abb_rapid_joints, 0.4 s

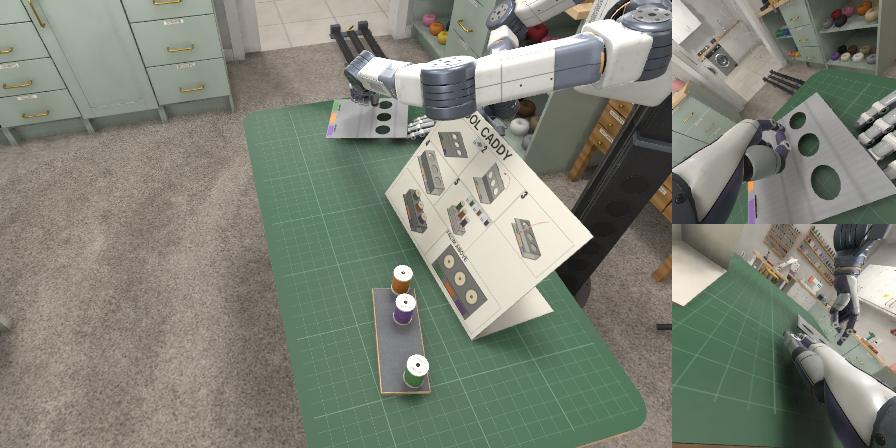R joints 46 16 -105 107 -15 -78 92, 397 77 743, 28 10 -96, 89 34 30, 30, tips 56 104 74, 27 144 97, 4 153 102, -17 145 98, -40 122 85. L joints 80 32 -106 75 -63 39 136, 595 93 826, -6 -1 -100, -32 95 1, 0, tips 33 -78 94, 29 -110 121, 5 -40 64, -10 -38 59, -22 -38 55. Torso joints 699. Base. Camera 291 1112 1593, 24 -60 -76, -93 -37 0
T_ROB_R: MoveAbsJ [45.6,16.3,-105.0,107.4,-14.8,-77.6,91.8], vmax, fine, tool0;
T_ROB_R: g_MoveTo 29.8;
T_ROB_R: Set_thumb [55.6,103.8,74.3];
T_ROB_R: Set_index [26.5,143.7,96.5];
T_ROB_R: Set_middle [4.1,153.4,102.1];
T_ROB_R: Set_ring [-17.4,144.7,97.9];
T_ROB_R: Set_little [-40.0,122.4,85.1];
T_ROB_L: MoveAbsJ [80.4,32.5,-106.1,75.2,-62.8,38.9,135.6], vmax, fine, tool0;
T_ROB_L: g_MoveTo 0.0;
T_ROB_L: Set_thumb [33.2,-77.7,94.1];
T_ROB_L: Set_index [28.8,-109.8,121.3];
T_ROB_L: Set_middle [5.3,-40.4,63.9];
T_ROB_L: Set_ring [-10.1,-37.9,59.0];
T_ROB_L: Set_little [-22.0,-37.9,54.9];
Set_torso [699.1];
Set_base [0.0,0.0,0.0];

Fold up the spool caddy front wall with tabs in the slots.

T_ROB_R: MoveAbsJ [45.6,16.1,-105.0,107.3,-14.8,-77.7,91.7], vmax, fine, tool0;
T_ROB_R: g_MoveTo 29.7;
T_ROB_R: Set_thumb [55.6,103.7,74.4];
T_ROB_R: Set_middle [4.0,153.4,102.0];
T_ROB_R: Set_ring [-17.4,144.8,97.8];
T_ROB_L: MoveAbsJ [75.2,35.2,-99.3,58.4,-53.2,51.7,120.3], vmax, fine, tool0;
T_ROB_L: Set_thumb [33.1,-78.0,95.0];
T_ROB_L: Set_index [28.9,-109.5,121.4];
T_ROB_L: Set_middle [5.3,-39.9,64.3];
T_ROB_L: Set_ring [-10.2,-38.1,59.0];
T_ROB_L: Set_little [-21.8,-37.9,54.8];
